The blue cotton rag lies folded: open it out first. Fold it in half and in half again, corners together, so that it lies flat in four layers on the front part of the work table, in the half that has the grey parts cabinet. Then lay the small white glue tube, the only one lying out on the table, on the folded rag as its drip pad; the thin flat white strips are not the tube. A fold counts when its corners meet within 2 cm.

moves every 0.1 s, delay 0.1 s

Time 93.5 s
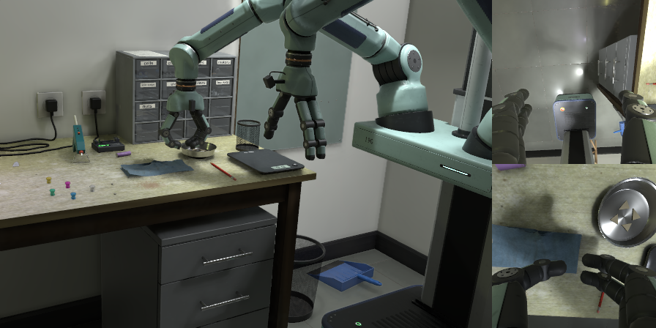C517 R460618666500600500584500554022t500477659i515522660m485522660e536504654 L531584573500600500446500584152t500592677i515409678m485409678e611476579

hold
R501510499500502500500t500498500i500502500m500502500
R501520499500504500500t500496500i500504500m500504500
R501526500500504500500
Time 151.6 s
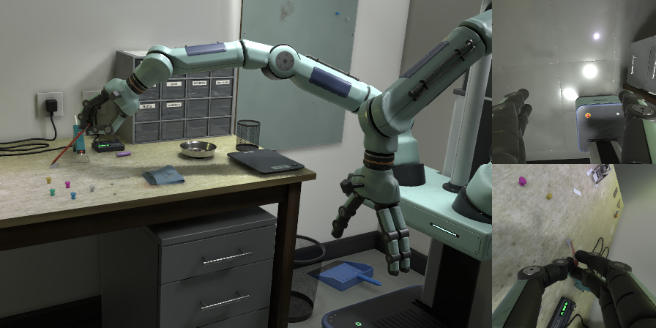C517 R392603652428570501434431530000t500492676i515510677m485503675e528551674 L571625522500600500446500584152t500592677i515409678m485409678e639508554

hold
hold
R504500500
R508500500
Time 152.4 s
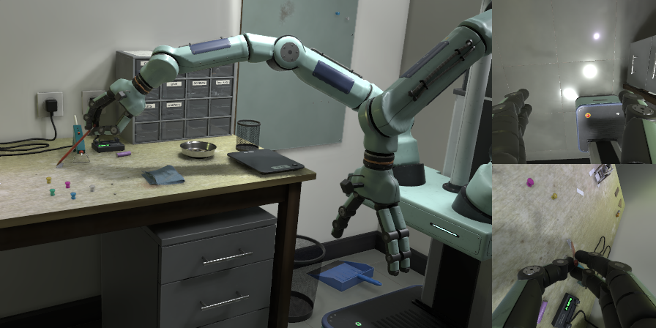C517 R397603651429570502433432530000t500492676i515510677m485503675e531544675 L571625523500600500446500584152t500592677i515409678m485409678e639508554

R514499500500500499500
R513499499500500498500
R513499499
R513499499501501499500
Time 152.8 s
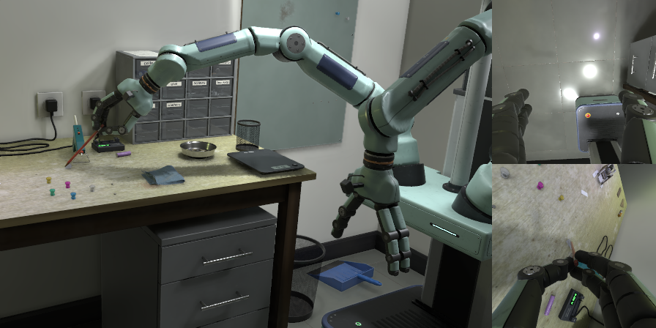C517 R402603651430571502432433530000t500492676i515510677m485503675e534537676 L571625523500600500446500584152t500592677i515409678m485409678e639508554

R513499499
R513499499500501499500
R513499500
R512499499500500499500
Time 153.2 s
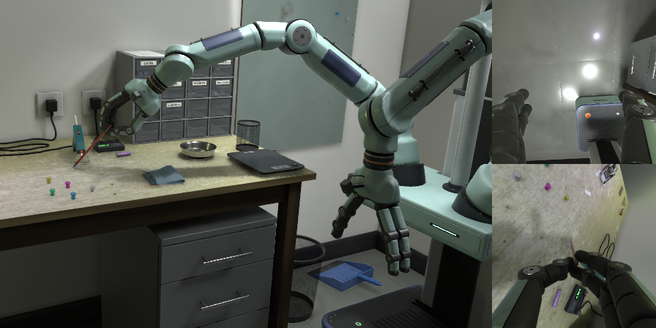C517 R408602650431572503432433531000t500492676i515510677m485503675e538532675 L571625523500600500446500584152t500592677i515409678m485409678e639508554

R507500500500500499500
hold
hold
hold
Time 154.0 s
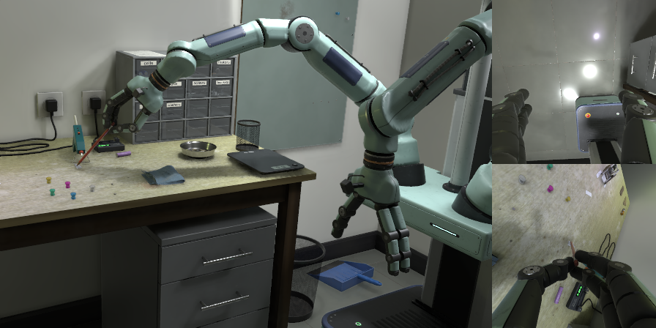C517 R410600650432573503431435531000t500492676i515510677m485503675e540530676 L571625523500600500446500584152t500592677i515409678m485409678e639508554

R493497504
R492499505500501500500
R493501504
R494503503
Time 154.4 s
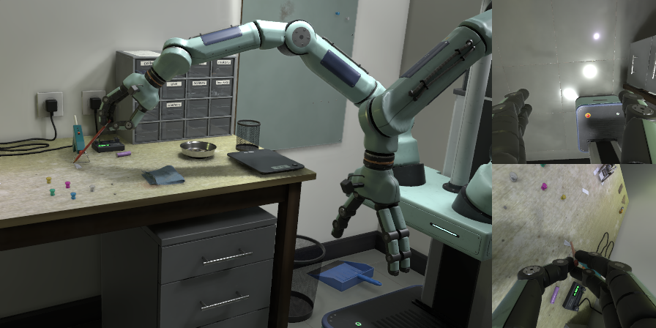C517 R407599652432573504431435532000t500492676i515510677m485503675e538533676 L571625523500600500446500584152t500592677i515409678m485409678e639508554

R497504502
R499505501
R501505500
R502504501
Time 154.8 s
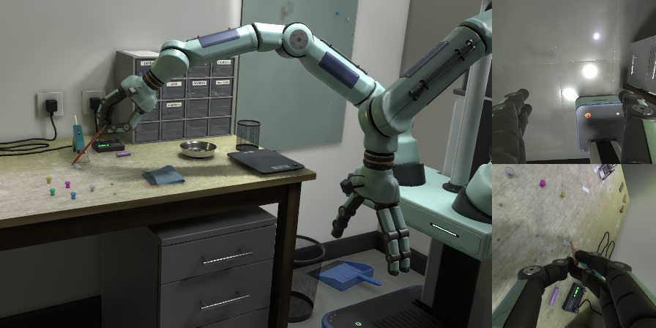C517 R405601652432573504431435532000t500492676i515510677m485503675e536535676 L571625523500600500446500584152t500592677i515409678m485409678e639508554

R504502502
R506500503
R507499503500501500500
R507500503
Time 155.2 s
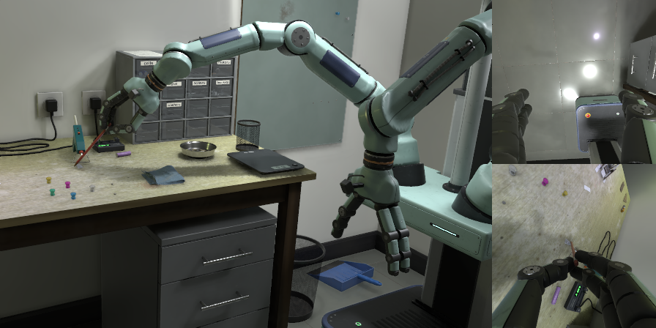C517 R407602653432573504432435532000t500492676i515510677m485503675e537533676 L571625523500600500446500584152t500592677i515409678m485409678e639508554

R507500502
R506499502
R504499501
hold
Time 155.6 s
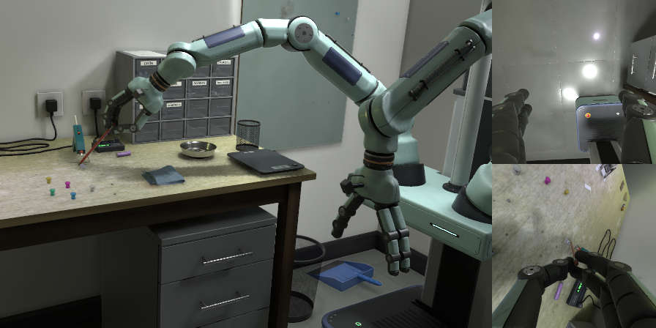C517 R410602654432573504432434532000t500492676i515510677m485503675e539530677 L571625523500600500446500584152t500592677i515409678m485409678e639508554

hold
R500500501
hold
hold
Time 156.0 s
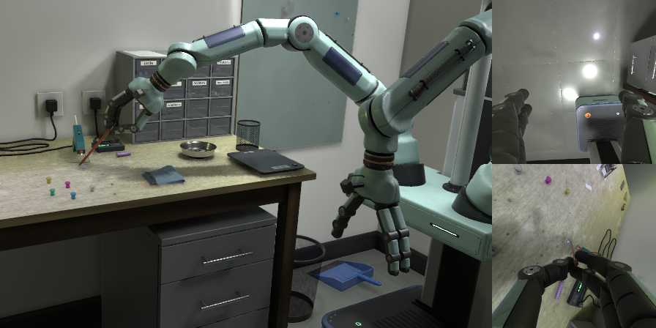C517 R410602654432573504432435532000t500492676i515510677m485503675e540529677 L571625523500600500446500584152t500592677i515409678m485409678e639508554

R505500501
R511500502500499501500
R513500502500498502500
R513501502
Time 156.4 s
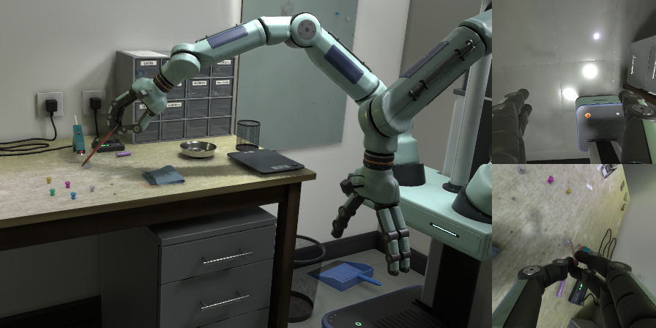C517 R413602655431573504432434532000t500492676i515510677m485503675e541527677 L571625523500600500446500584152t500592677i515409678m485409678e639508554

R513502503500499501500
R513501503500499501500
R513500503500499501500e509489505
R512501502500499501500e507491505
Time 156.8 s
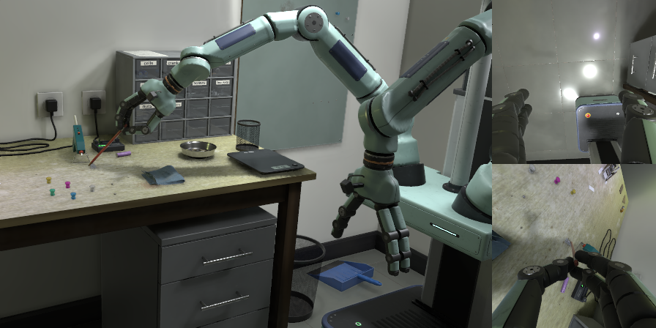C517 R418603656430571503433433531000t500492676i515510677m485503675e546522678 L571625523500600500446500584152t500592677i515409678m485409678e639508554

R507501501e505494503
Re501498501
R500500500
hold
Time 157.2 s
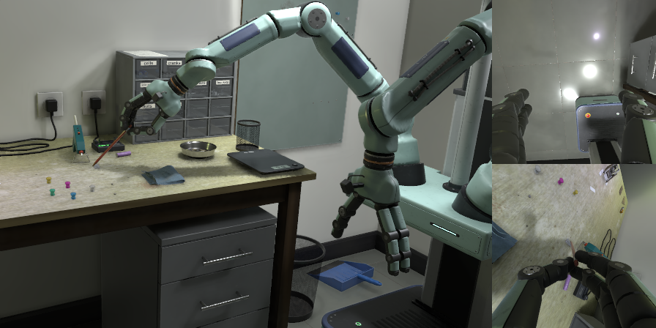C517 R421603656429570502433432530000t500492676i515510677m485503675e548519680 L571625522500600500446500584152t500592677i515409678m485409678e639507554

R501500500
R505500502500499500500
R510500504500498500500
R512499506500497500500
R512499506
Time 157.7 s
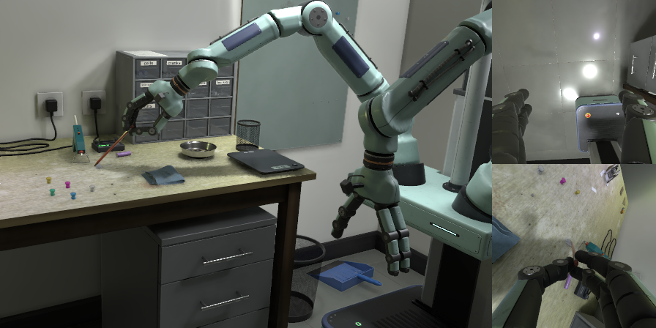C517 R423603657429571501433432529000t500492676i515510677m485503675e550517680 L571625523500600500446500584152t500592677i515409678m485409678e639507554

R513500506500498499500
R513500505500497499500
R513500506
R512500506500498500500
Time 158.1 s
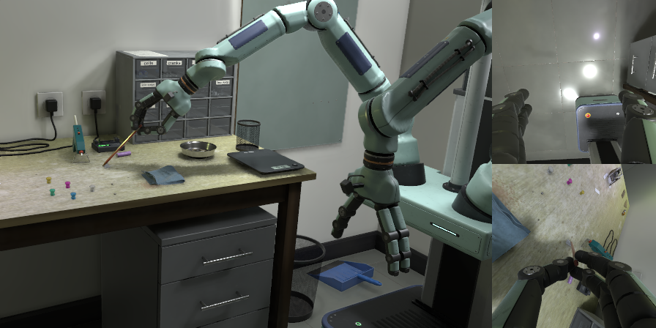C517 R429603659429571498431432526000t500492676i515510677m485503675e553514684 L571625522500600500446500584152t500592677i515409678m485409678e639507554

R512500505500498500500
R510500505500498500500
R506500503
hold
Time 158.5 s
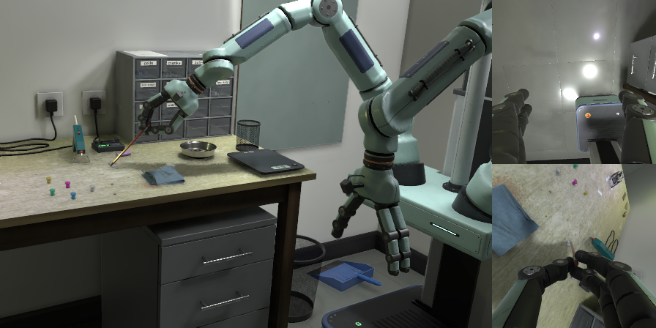C517 R434603661429571496431432524000t500492676i515510677m485503675e557511686 L571625523500600500446500584152t500592677i515409678m485409678e639507554

hold
R495498499500501499500
R490496498500502498500
R490497501500503498500
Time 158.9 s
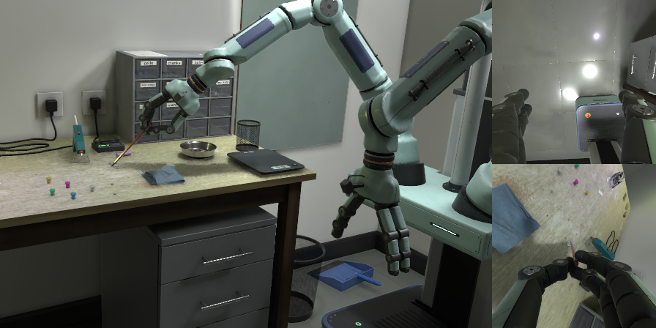C517 R434603661430571496430432524000t500492676i515510677m485503675e557511687 L571625523500600500446500584152t500592677i515409678m485409678e639507554

R493499503500502498500
R496500504500502499500
R498500504501502499500
R503499503
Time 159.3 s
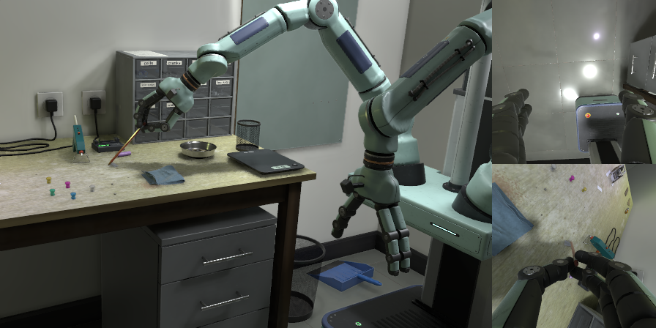C517 R430602662432573499429434527000t500492676i515510677m485503675e554513687 L571625523500600500446500584152t500592677i515409678m485409678e639507554

R507499503500501499500
R508499504
R508499504500500499500
R510499503
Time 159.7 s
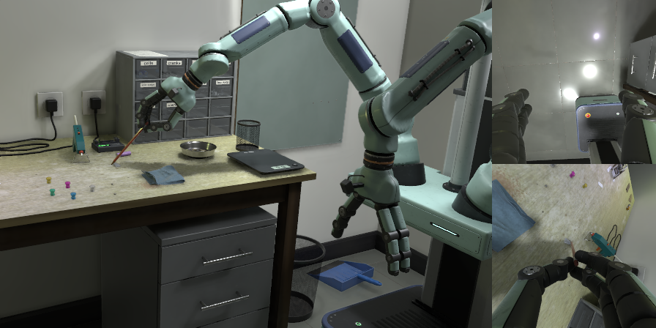C517 R432602664433574500429435528000t500492676i515510677m485503675e556512688 L571625523500600500446500584152t500592677i515409678m485409678e639507554

R512499502500500499500
R512499502
R513500502500500499500
R513499502500500499500
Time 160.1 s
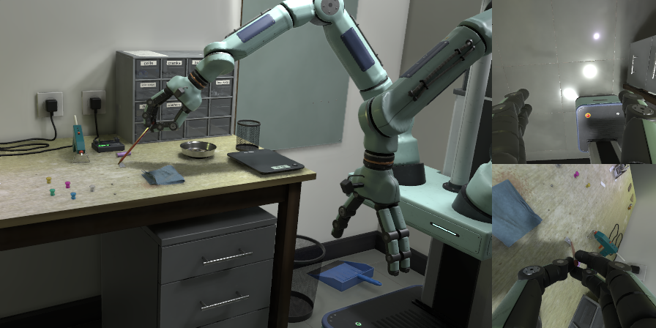C517 R437602665433575500428436528000t500492676i515510677m485503675e559509689 L571625522500600500446500584152t500592677i515409678m485409678e639507554

R513498502
R513499502500500499500
R512499501
R507500501
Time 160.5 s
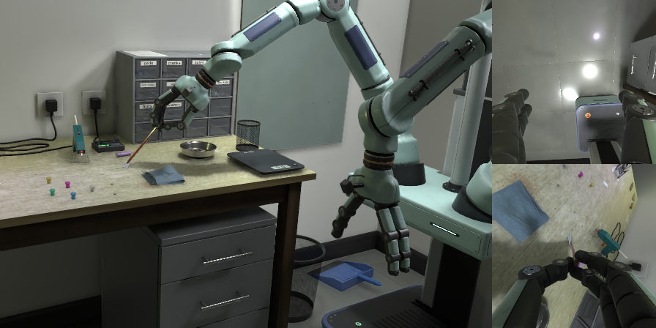C517 R443601665434575500428437528000t500492676i515510677m485503675e563506691 L571625523500600500446500584152t500592677i515409678m485409678e639507554

hold
hold
R501500500
hold
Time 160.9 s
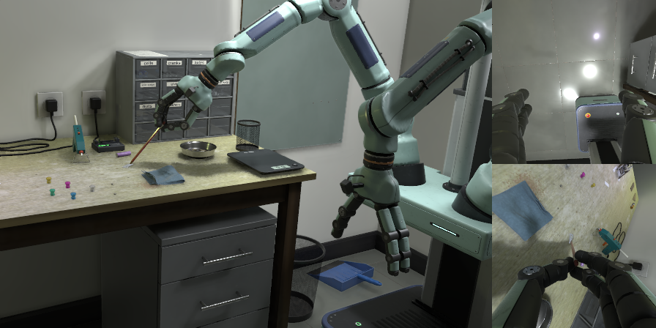C517 R445601665434575500427437528000t500492676i515510677m485503675e564506691 L571625523500600500446500584152t500592677i515409678m485409678e639507554

R500500500
hold
R498499500
R495498499500501500500
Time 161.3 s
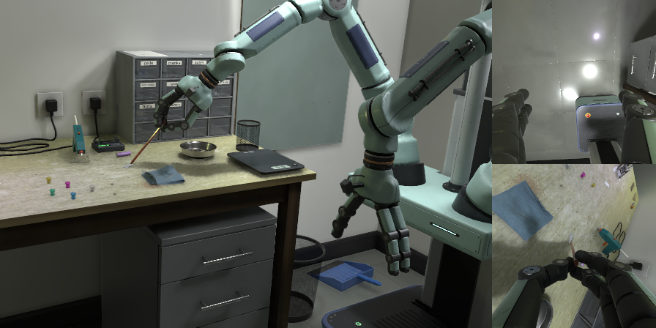C517 R445601665434576500427437528000t500492676i515510677m485503675e564506691 L571625523500600500446500584152t500592677i515409678m485409678e639507554

R492499497500503500500
R492500494500503500500
R495500492500503500500
R496500491500503500500
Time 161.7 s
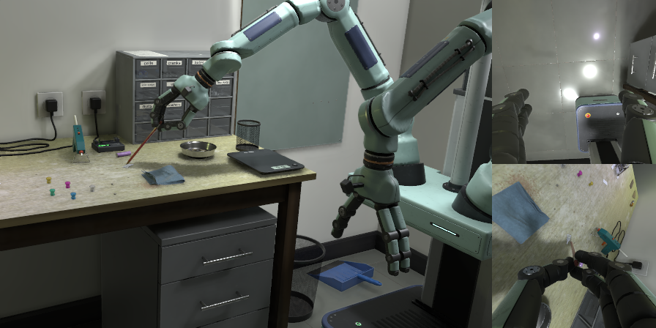C517 R442601664435576502428437530000t500492676i515510677m485503675e562507689 L571625522500600500446500584152t500592677i515409678m485409678e639507554

R499501492
R503501495500501500500
R507499497500501501500
R509499496
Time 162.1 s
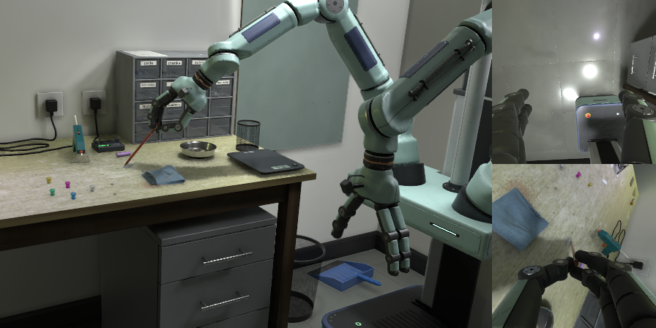C517 R441601661435576504429437532000t500492676i515510677m485503675e561508686 L571626522500600500446500584152t500592677i515409678m485409678e639507554

R510500497
R510500498
R511500500
R511500500
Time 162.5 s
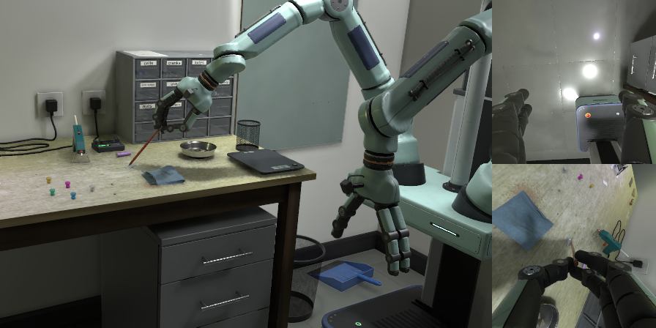C517 R445601660434575504430437532000t500492676i515510677m485503675e564506685 L571625523500600500446500584152t500592677i515409678m485409678e639507554

R512500500
R511500501
R509500501500500499500
R505500500
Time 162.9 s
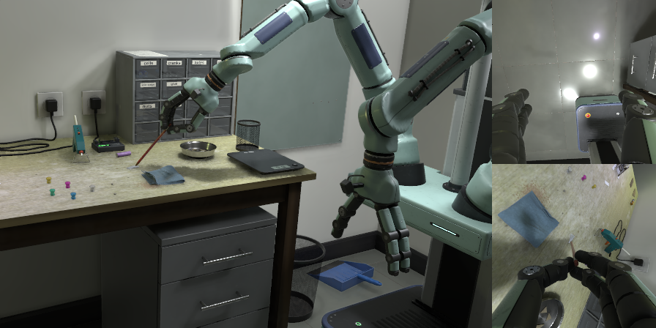C517 R450601660434575504430437532000t500492676i515510677m485503675e567504685 L571625523500600500446500584152t500592677i515409678m485409678e639507554

hold
hold
hold
R497492502500499499500
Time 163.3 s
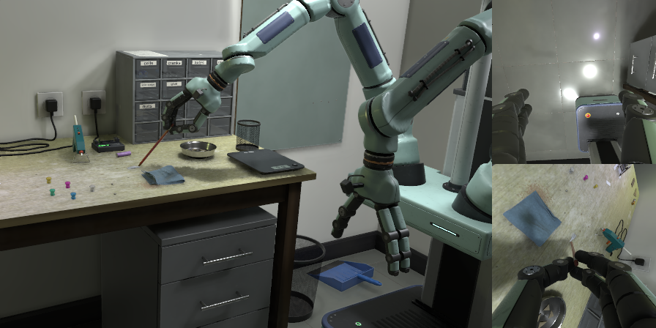C517 R452601660435576504429437532000t500492676i515510677m485503675e568503686 L571625523500600500446500584152t500592677i515409678m485409678e639507554

R493486503500497497500
R489486502500495496500
R485490499501493496500
R482494496501492495500
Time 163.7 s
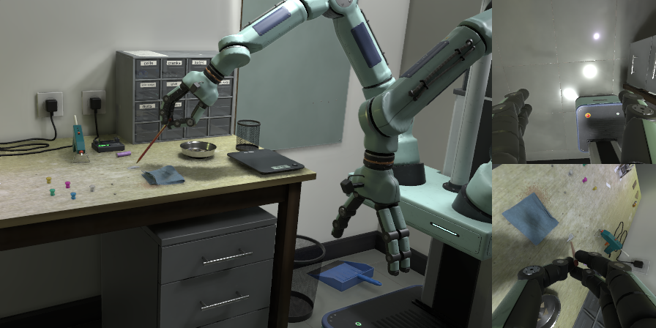C517 R449597661437578502426440529000t500492676i515510677m485503675e567504690 L571625523500600500446500584152t500592677i515409678m485409678e639507554

R480496496500491495500
R481498496500491496500
R484499497500493497500
R490501498500495498500
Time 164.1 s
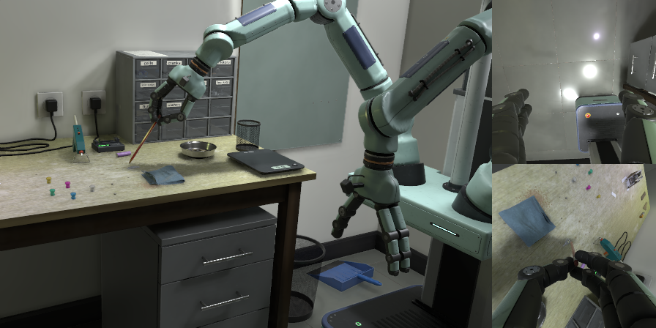C517 R441595659443582495419445519000t500492676i515510677m485503675e559509693 L571625523500600500446500584152t500592677i515409678m485409678e639507554

R495504500500497499500
R497505500500498500500
R499505501500498500500
R501504502
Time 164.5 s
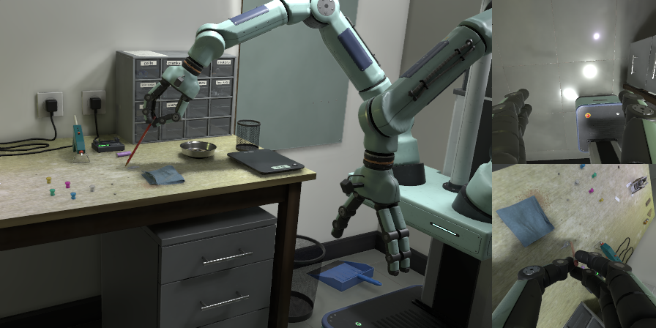C517 R438597659446583492417447515000t500492676i515510677m485503675e556512693 L571625523500600500446500584152t500592677i515409678m485409678e639507554

R504503503
R507501503
R509500504500500499500
R510500505
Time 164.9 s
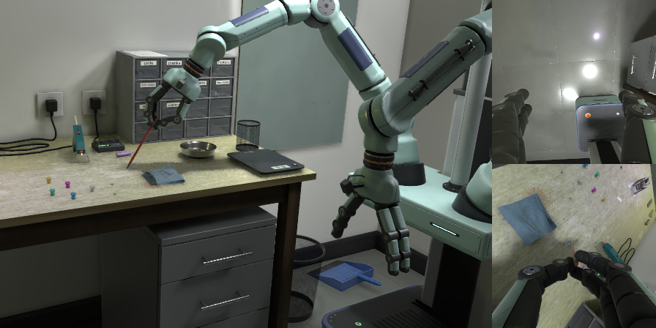C517 R439598660446584491416447514000t500492676i515510677m485503675e556511694 L571625523500600500446500584152t500592677i515409678m485409678e639507554

R510500506500501500500
R510500505
R509499505
R509500505
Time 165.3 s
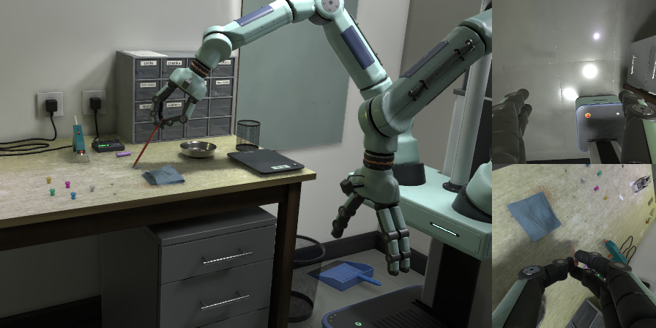C517 R444598662446584492416447514000t500492676i515510677m485503675e560509696 L571625523500600500446500584152t500592677i515409678m485409678e639507554

R510500506501501499500
R510500505
R510500505
R509500505
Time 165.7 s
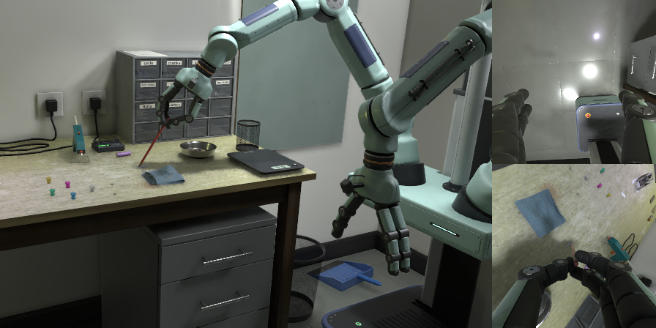C517 R448598664446584493416448515000t500492676i515510677m485503675e563507698 L571625523500600500446500584152t500592677i515409678m485409678e639507554

R509500505
hold
R502500501
hold
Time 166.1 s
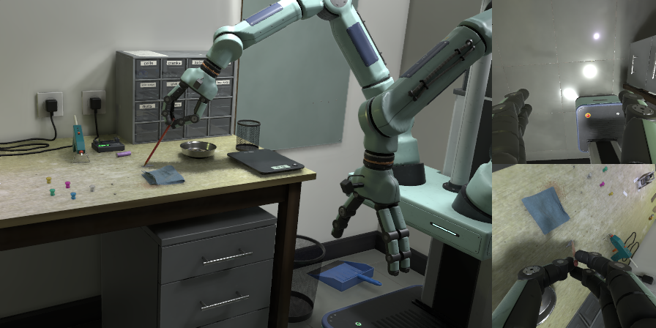C517 R451598666446584493416448515000t500492676i515510677m485503675e565505699 L571625523500600500446500584152t500592677i515409678m485409678e639507554

hold
hold
hold
hold
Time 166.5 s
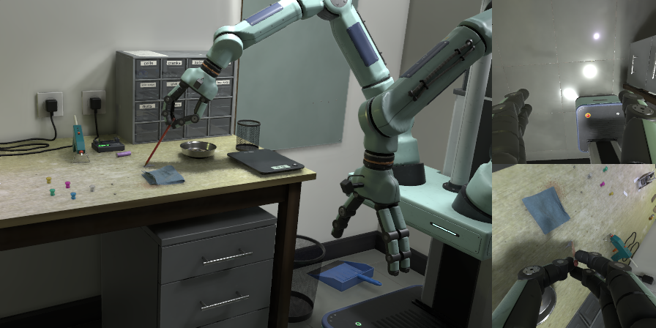C517 R451598666446584493416448515000t500492676i515510677m485503675e566505699 L571625523500600500446500584152t500592677i515409678m485409678e639507554

hold
hold
hold
R503500502500501500500
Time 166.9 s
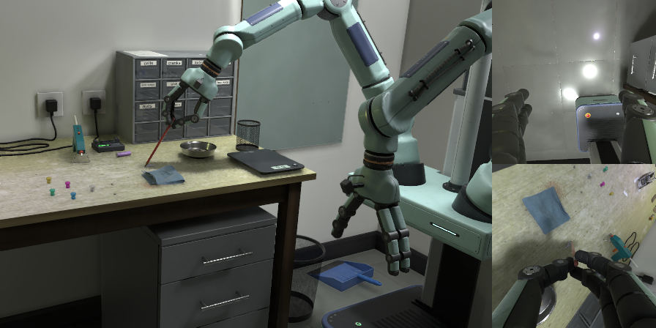C517 R451598666446584493416448515000t500492676i515510677m485503675e566505699 L571625523500600500446500584152t500592677i515409678m485409678e639507554

R506500504
R508499505
R508499505
R507500505500501500500
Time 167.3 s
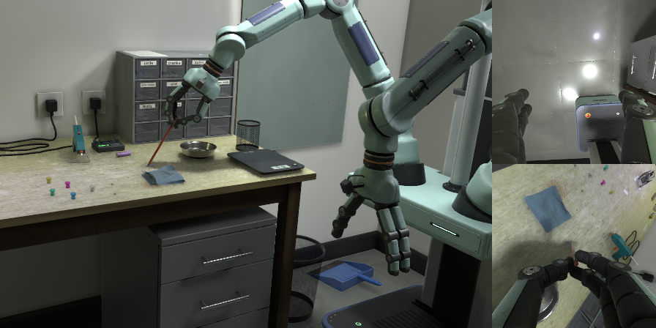C517 R454598667446584493416448515000t500492676i515510677m485503675e567504700 L571625523500600500446500584152t500592677i515409678m485409678e639507554

R507499504
R505494502
R502488501
R500485500
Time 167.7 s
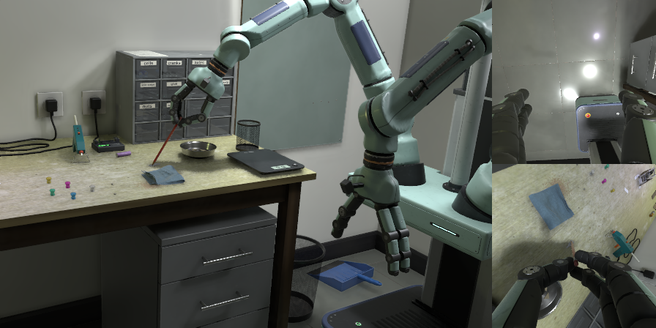C517 R456597669446584494416448516000t500492676i515510677m485503675e570503702 L571625523500600500446500584152t500592677i515409678m485409678e639507554

R499486500
R500492500
R500497500
hold
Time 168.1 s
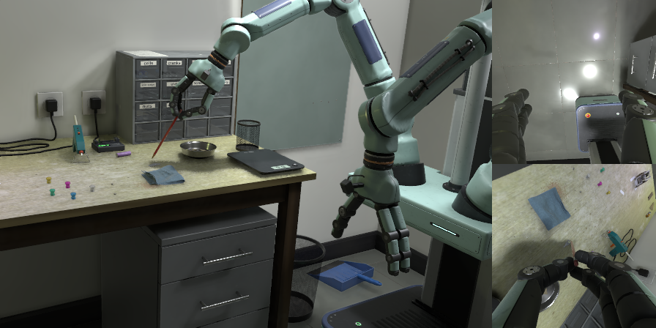C517 R456592669446584494416448516000t500492676i515510677m485503675e572502703 L571625523500600500446500584152t500592677i515409678m485409678e639507554

hold
hold
R500497500 L500497500
R500491500e500492502 L500491500e500492501
R500485500e500484502 L500484500e499484500
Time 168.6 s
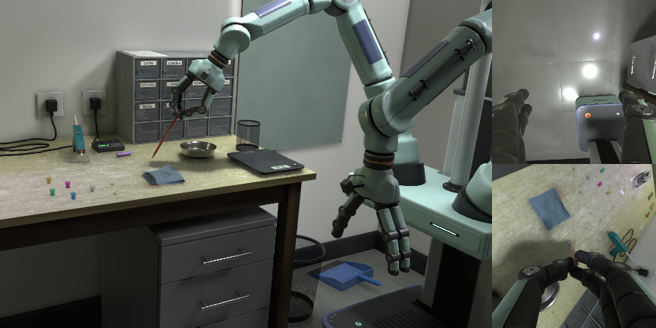C517 R456591669446584494416448516000t500492676i515510677m485503675e572502703 L571625523500600500446500584152t500592677i515409678m485409678e639507554

R500480500e500479501 L500479500e500479500
R500476500e501478500 L501476500e501478500
R500473500e502478501 L500474500e502477501
R501476500e501478500 L500477500e501478500
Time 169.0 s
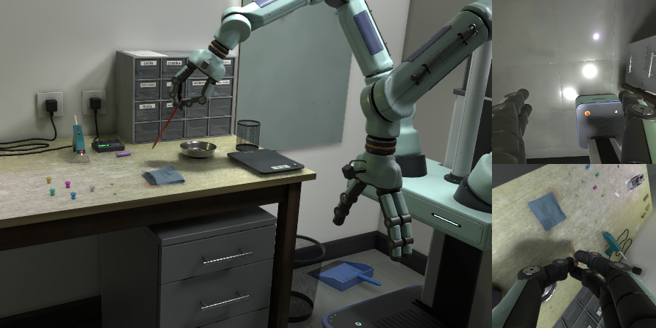C517 R456583669446584494416448516000t500492676i515510677m485503675e572494703 L571616523500600500446500584152t500592677i515409678m485409678e639499554

R500478500e501478500 L500478500e500479500
R500479500e500479500 L500479500e500479500
R500480500e500479500 L500480500e499480500
R500481500e500479500 L501481500e499480500
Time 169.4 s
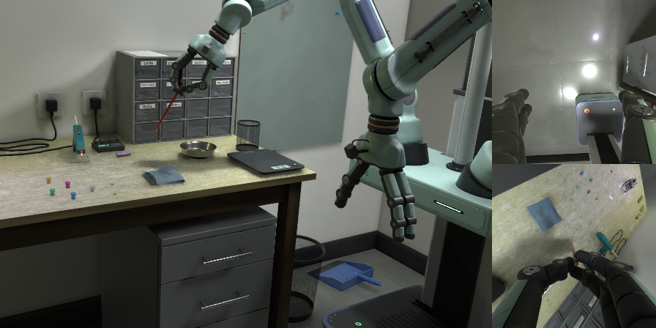C517 R456573669446584494416448516000t500492676i515510677m485503675e572485703 L571606523500600500446500584152t500592677i515409678m485409678e640490554

R500480499e500479500 L500480500e500479500
R500478500e501479500 L500478500e500479500
R500479501e501479500 L500479500e500479500
R500480500e500479500 L500480500e500479500
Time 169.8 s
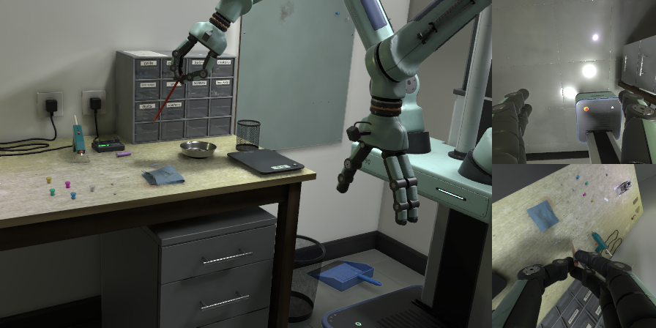C517 R456564669446584494416448516000t500492676i515510677m485503675e572476703 L571597523500600500446500584152t500592677i515409678m485409678e639481554

R500480500e500479501 L500480500e500479500
R500479500e500479500 L500479500e500479500
R501481500e500479500 L500481500e499480500
R500485499e499480499 L500485500e498481499
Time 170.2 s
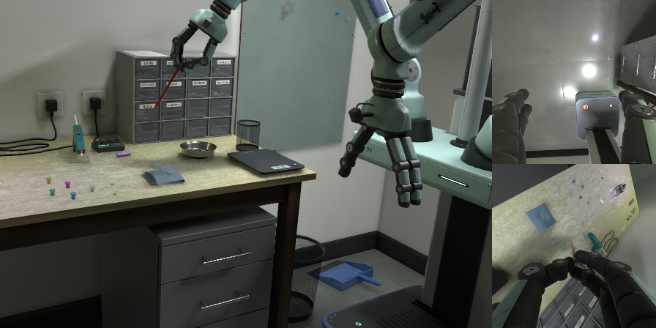C517 R456555669446584494416448516000t500492676i515510677m485503675e572467703 L571588523500600500446500584152t500592677i515409678m485409678e639472554

R500491500e499486499 L500491500e498487499
L500497500
hold
hold
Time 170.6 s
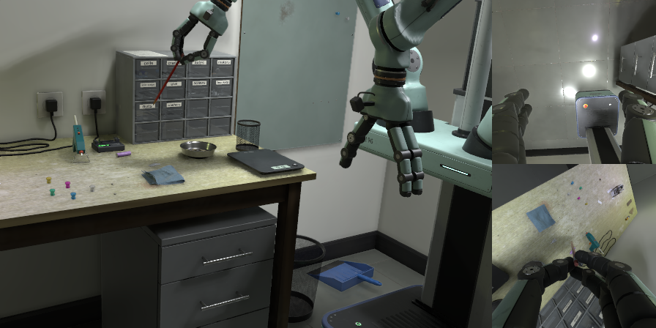C517 R456551669446584494416448516000t500492676i515510677m485503675e571461703 L571584523500600500446500584152t500592677i515409678m485409678e638466554

hold
hold
R506507495503500502500
R514514489507499503500
